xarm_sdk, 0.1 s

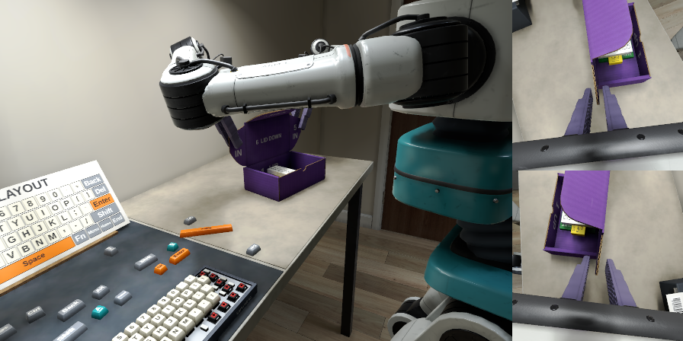R 559 -130 152, -1 45 -89, 100 0 -1, 30. L 554 150 153, 0 -46 -89, -100 -1 1, 20. Base. Camera -109 683 367, 69 -64 -33, -69 -72 -4
right.set_servo_cartesian([559.0, -130.2, 152.1, -179.5, -26.9, 89.6])
right.set_gripper_position(197)
left.set_servo_cartesian([553.5, 149.6, 153.3, 179.5, -27.2, -89.2])
left.set_gripper_position(130)
base.move(0.0, 0.0, 0.0)

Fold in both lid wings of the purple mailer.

right.set_servo_cartesian([558.7, -130.9, 152.5, -179.6, -27.0, 89.5])
right.set_gripper_position(0)
left.set_servo_cartesian([553.3, 149.0, 153.2, 179.3, -27.1, -89.1])
left.set_gripper_position(0)
